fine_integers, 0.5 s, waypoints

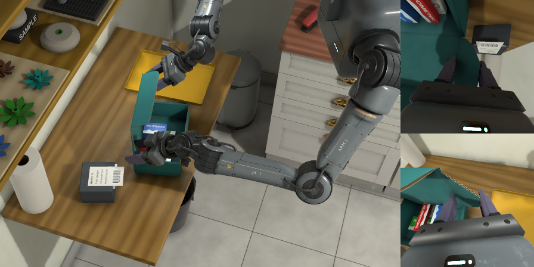R 596 -162 139, 82 -1 -57, 0 -100 1, 52. L 667 109 140, 72 -39 -57, 48 88 1, 52. Base. Camera 652 1197 1620, -10 -60 -79, -99 15 1
59605,-16242,13921,27783,37,14470,5205,66678,10949,14047,5446,21206,-2781,5186,0,0,0

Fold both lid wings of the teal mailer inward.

58346,-14031,13882,27364,-1044,14567,5093,64492,9473,13993,4571,21266,-2437,5083,4,-14,0
